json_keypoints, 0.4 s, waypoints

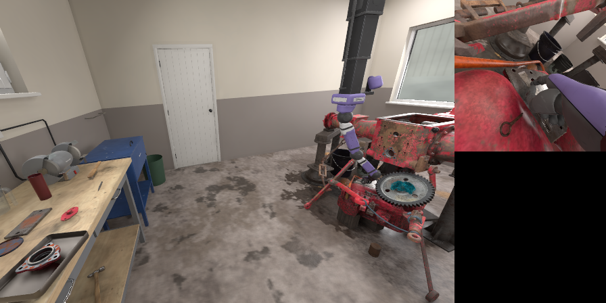R 401 -39 391, 1 1 -100, 59 80 1, 0, tips 32 78 94, 29 111 115, 6 29 74, -8 26 68, -19 29 65. Base. Camera -1375 -1169 1474, 24 90 -36, 96 -28 -5
{"arm": {"points": [399.4, -39.9, 510.6, 395.1, -46.9, 390.5, 407.0, -30.9, 390.8], "thumb": [32.3, 77.8, 94.5], "index": [29.4, 111.4, 115.3], "middle": [5.5, 28.6, 74.0], "ring": [-8.2, 25.8, 68.2], "little": [-19.2, 28.6, 64.8]}, "base": [0.0, 0.0, 0.000]}

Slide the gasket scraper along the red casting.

{"arm": {"points": [417.7, -14.7, 508.6, 411.7, -22.3, 388.6, 425.0, -7.4, 388.7], "thumb": [32.2, 77.7, 94.4], "index": [28.3, 109.4, 116.2], "middle": [5.5, 28.6, 73.9], "ring": [-8.8, 26.5, 68.7], "little": [-17.7, 28.9, 64.7]}, "base": [-0.1, 0.0, 0.000]}
